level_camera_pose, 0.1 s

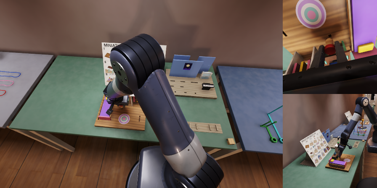R -122 704 410, 3 97 24, -100 0 10, 26. Base. Head 5 55. Camera 787, 0 82 57, 100 0 0
R470676352503597524400500510026 B500500500 E500500

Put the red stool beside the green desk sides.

R469678353502597525400500510000
